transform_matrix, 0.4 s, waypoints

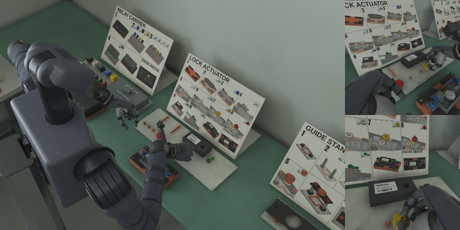R 498 33 40, 20 41 -89, 90 -44 0, 1, tips 18 34 106, 18 57 108, 7 44 69, -9 40 61, -21 39 56. L 365 220 122, -11 -58 -81, -98 18 0, 14, tips 15 -26 125, 15 -67 126, 7 -44 74, -10 -40 66, -21 -39 60. Camera -113 -804 1388, 38 56 -73, 82 -57 -1
right matrix: 0.393 0.897 0.202 0.498 0.799 -0.442 0.408 0.033 0.455 0.001 -0.891 0.040; gripper: 0.001; thumb: 0.018 0.034 0.106; index: 0.018 0.057 0.108; middle: 0.007 0.044 0.069; ring: -0.009 0.040 0.061; little: -0.021 0.039 0.056
left matrix: -0.141 -0.984 -0.106 0.365 -0.794 0.176 -0.581 0.220 0.591 0.002 -0.807 0.122; gripper: 0.014; thumb: 0.015 -0.026 0.125; index: 0.015 -0.067 0.126; middle: 0.007 -0.044 0.074; ring: -0.010 -0.040 0.066; little: -0.021 -0.039 0.060

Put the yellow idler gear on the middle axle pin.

right matrix: -0.136 0.988 -0.068 0.418 0.880 0.152 0.450 0.037 0.455 0.002 -0.890 0.068; gripper: 0.000; thumb: 0.019 0.036 0.105; index: 0.019 0.053 0.106; middle: 0.007 0.044 0.067; ring: -0.010 0.042 0.059; little: -0.021 0.041 0.054
left matrix: -0.141 -0.984 -0.105 0.364 -0.795 0.176 -0.580 0.219 0.590 0.002 -0.808 0.122; gripper: 0.013; thumb: 0.016 -0.027 0.125; middle: 0.007 -0.044 0.073
